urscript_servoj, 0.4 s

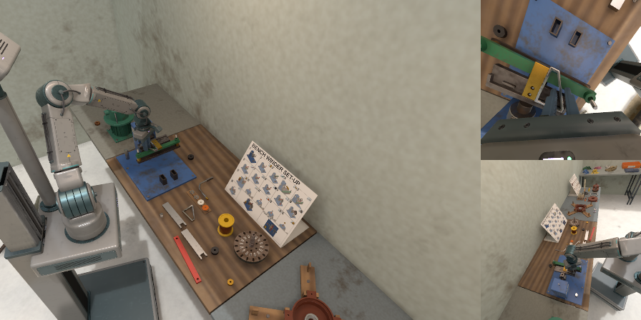R joints -100 41 -63 111 43 56 55, 340 372 993, 1 0 -100, -62 -78 0, 14. Torso joints 558. Base. Camera 311 -853 2033, 30 67 -68, 94 -33 9
servoj([-1.7377, 0.7069, -1.0937, 1.9345, 0.7560, 0.9831, 0.9541])
rq_move(222)
set_torso([0.558])
set_base([0.000, 0.000, 0.0000])

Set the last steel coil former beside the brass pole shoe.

servoj([-1.7609, 0.6405, -1.1660, 1.9285, 0.6823, 1.0389, 0.9799])
rq_move(217)
